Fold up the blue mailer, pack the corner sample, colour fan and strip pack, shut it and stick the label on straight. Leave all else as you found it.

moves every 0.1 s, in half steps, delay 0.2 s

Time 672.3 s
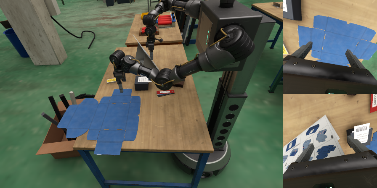C541 R505666562500600500494500400110e537576608 L452667462500600500494500400110e520637434

hold
E510494
E532480
E556464
E566457
E555464
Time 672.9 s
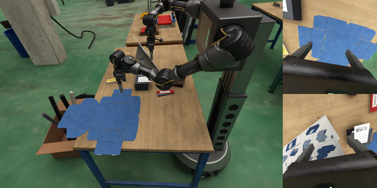C541 R505666562500600500494500400110e537576608 L452667462500600500494500400110e520637434

hold
hold
hold
hold
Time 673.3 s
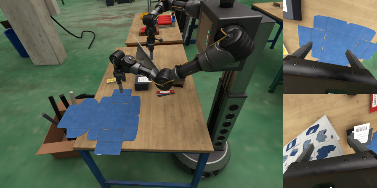C541 R505666562500600500494500400110e537576608 L452667462500600500494500400110e520637434

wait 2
L498504496500500502480
L489530483499496516500
L478560467500492530500
L473576458500492538500
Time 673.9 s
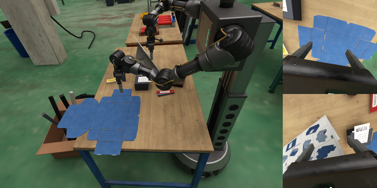C541 R505666562500600500494500400110e537576608 L452667462500600500494500400106e520638434

L471576454501492540500
L471576454499490540500
L471576456499490540500
L473576458499492540500
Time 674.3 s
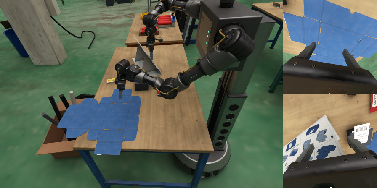C541 R505666562500600500494500400110e537576608 L447680454477597499499499400090e527649423

L473576456501492540500
L471574454501492540500
L473572456500492538500
L482568469500494526500
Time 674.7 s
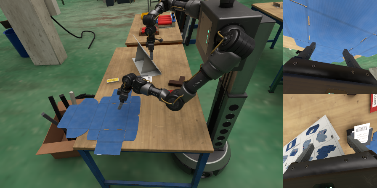C541 R505666562500600500494500400110e537576608 L441695446452588496506498400090e533656407

L491560485501496514500
L496546496500498506500
L500534498
L502518500
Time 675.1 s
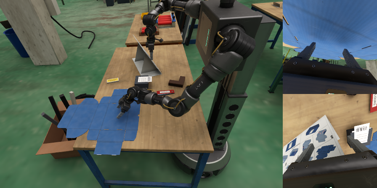C541 R505666562500600500494500400110e537576608 L437709439437577493510500401090e536658399

hold
hold
hold
L502506496
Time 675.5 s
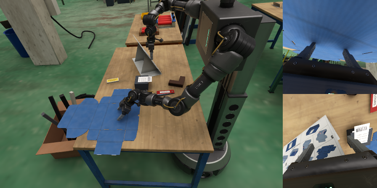C541 R505666562500600500494500400110e537576608 L437713439435576493511500401090e536658400

L505508480
L511510459
L526512432
L541512415
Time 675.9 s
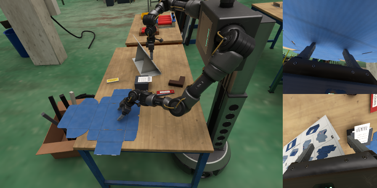C541 R505667562500600500494500400110e537576608 L438713438435576493510500401090e536658399

L556512412
L569512417
L580512431
L586512438
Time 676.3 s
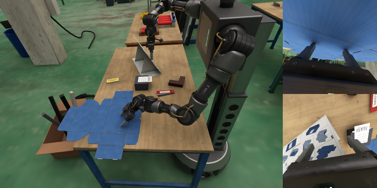C541 R505666562500600500494500400110e537576608 L446713424435575493510500401090e545662387

L591512446
L593512450
L595510456
L598510460
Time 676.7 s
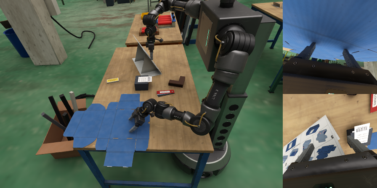C541 R505666562500600500494500400110e537576608 L462713412435575493510500401090e560664373

L598510464
L598510468
L598510472
L601508476
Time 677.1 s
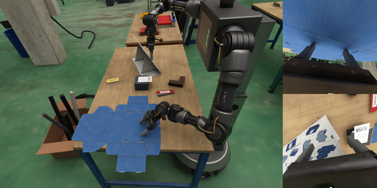C541 R505666562500600500494500400110e537576608 L480713405434575493510500401090e574662361

L605508479
L607508483
L608508489
L608508491
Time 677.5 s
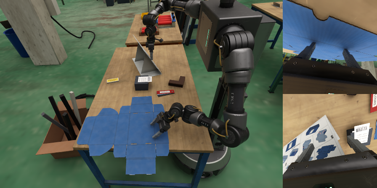C541 R505666562500600500494500400110e537576608 L499713400434575493510500401090e587659353

L604508493
L602508498
L604508501
L604508503
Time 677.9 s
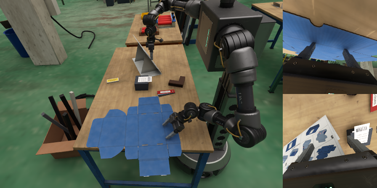C541 R505666562500600500494500400110e537576608 L519713399435576493511500401090e601657351

L604508503
L603508506
L590508504
L570508506
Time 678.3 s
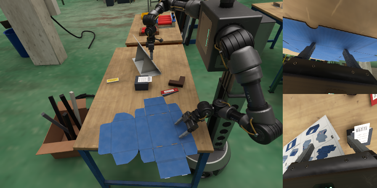C541 R505666562500600500494500400110e537576608 L539713399435575493511500401090e618653353

L542508503
hold
hold
L506508500
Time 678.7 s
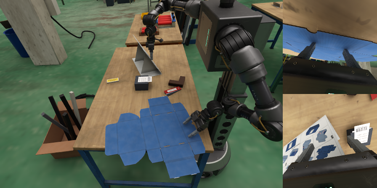C541 R505666562500600500494500400110e537576608 L550713400434575493511500401090e628649353

hold
R505496492496492504460 L506490500
R515488479491480511460e523492517 L504456500
R522482469487470515460e532488524 L481438519504506504500
R524480466485466517460 L449448555509514513500
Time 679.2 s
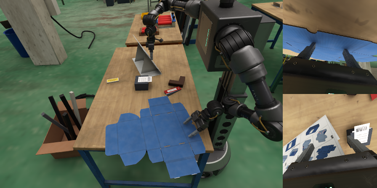C541 R505666562499600499495499400110e538576608 L551712400435576493511500401090e628648353

R522480463485464519460 L421464583513522523500
R518478461483464519460 L410470594518526525500
R517478459483464517460 L414468596518528525500e422532495
R519476459483466517460 L420462599518530525500e418530495
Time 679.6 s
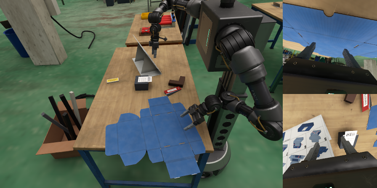C541 R509663556491599490515492401070e544575613 L545703406431573500505504400090e626651356

R521478459485466517466 L430458601518532525500
R522480461483464517500 L436456602517532523500
R518484461483464517500 L442456602515534523500
R516490461483464517500 L448456601515536521500
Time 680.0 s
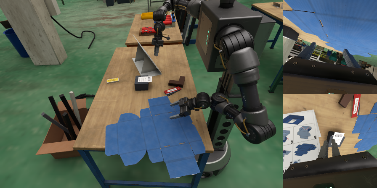C541 R513658547482595475542484411005e551576617 L527695428421557524481516403090e611657356

R513496459485466517500 L458458595513538519500
R511500459483466517500 L466460590511538517500
R509506459483466517500 L474462588509540515500
R507512459483466519500 L479462585507540516500e406494498
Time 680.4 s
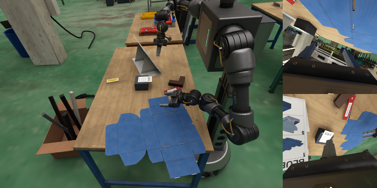C541 R516656540479590461562482424000e557579620 L517687445422543545460520411090e596661356

R507516459483464519500 L485466581505542514500
R507518459485464517500 L491476573501542512500
R507520459485464517500 L496484562497542510500
R507520459483464519500 L497490550495542508500
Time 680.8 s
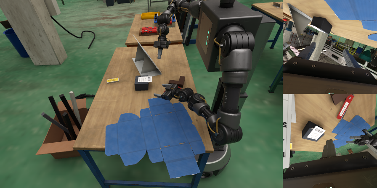C541 R518658531480581445582484446000e560584622 L512679464434531568434518427090e578660356

R508520461483466519500e492520495 L499498540490542507500
R510518461483466517500e485522491 L498504530486542505500
R510520461485464517500e481526489 L497510518482540501500
R510522461483464517500e479530485 L490518503478538499500
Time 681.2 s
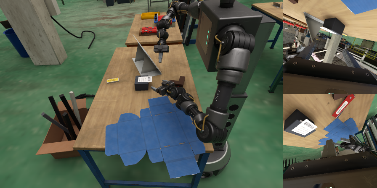C541 R520661524485574434593489466000e559590621 L511676475450529582417512446090e561656356

R508516469487472515500 L490516495480528499500
L494510494
R504502496
L504500500498502500500
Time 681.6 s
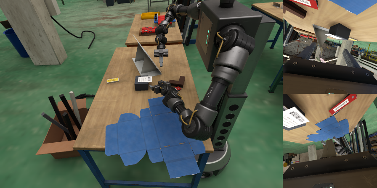C541 R521666515495564423600499492000e555595618 L509679477474540588405505469090e545648355

hold
hold
L498502500
hold
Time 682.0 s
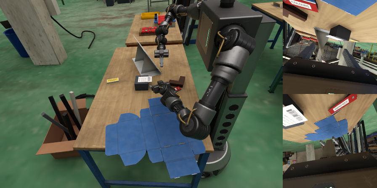C541 R522666515495563423600500494000e555595618 L510679477476542587404504472090e543647355

B500500498
B498500490
B496500479
B494500468
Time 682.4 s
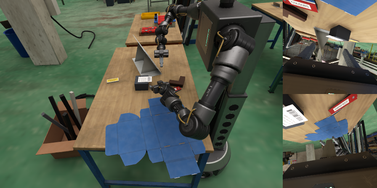C541 R522666515495563423600500494000e555595618 L509679477476542587404504472090e543647355

B492500458
B490500449
R502500502 L502500502 B488501439
B487501433
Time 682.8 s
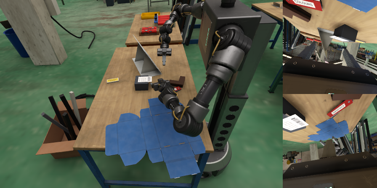C541 R528666522489563423599500485000e570595622 L513679486484542589402504480090e536647361

B485501427
B484501423
B484501420
R502498499 L502498499 B485501420
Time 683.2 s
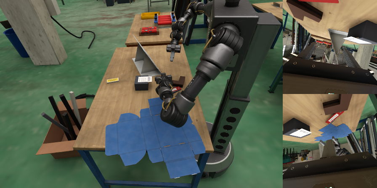C541 R546666536474563427594500466000e606595626 L524679503501542591400504499090e523647377

B484501418
B484501420
B485501423
B486501428
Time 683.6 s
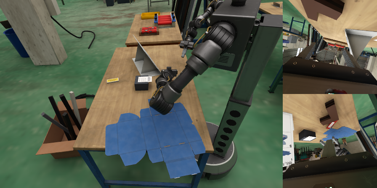C541 R568666547459563434585500447000e650595621 L539679520520542588402504520090e510647399

B487501435
L497500500 B488501443
B490501451
B492501460
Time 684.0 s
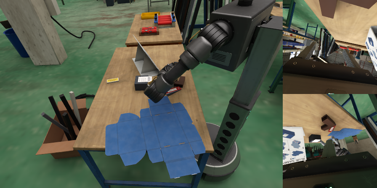C541 R595666554444563446570500428000e689595607 L561679534541542581410504543090e504647421

B494500470
R497500500 L498500499 B497500482
R496500499 B499500492
L496502499
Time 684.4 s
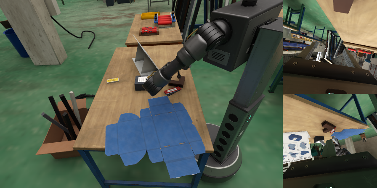C541 R610666554438563453560500420000e709595596 L573679539551542575416504554090e502647434

hold
L498500499
hold
hold
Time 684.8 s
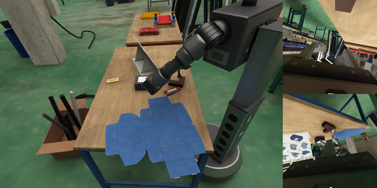C541 R610666555437563454559500419000e711595595 L574679540552542574417504555090e502647436

hold
hold
B498500501
B490500504
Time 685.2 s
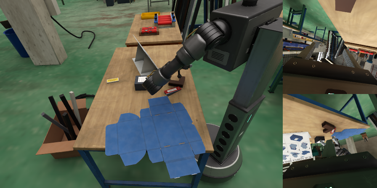C541 R611666554437563454559500419000e711595595 L574679540552542574417504555090e502647436

B478500510
B466499516
B456499521
B447499524
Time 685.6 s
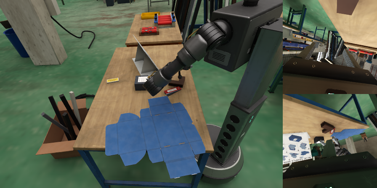C541 R612666552438563453560499420000e712595592 L575680537551543575416505554090e505647431

L501498496 B440499527
B435498530
B433498531
R501498496 B435498529
